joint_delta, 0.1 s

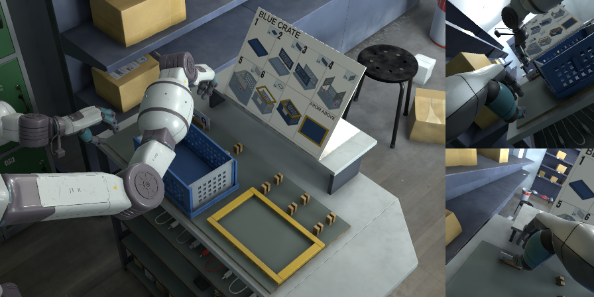R joints 72 0 -58 65 27 -63 47, 842 236 130, -3 21 -98, 98 19 1, 26, tips 22 35 153, 30 81 154, 6 81 155. L joints 7 49 -30 133 -28 -63 73, 532 253 91, 50 9 -86, -85 -14 -51, 27, tips 21 -34 153, 30 -82 154, 6 -82 155. Torso joints 523. Base. Camera 150 -1083 1361, 37 61 -70, 86 -52 0

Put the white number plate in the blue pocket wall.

R498500499497499504499501t500500500i500500500m500500500 L500500500500500500500501t500500500i500500501 B500500500
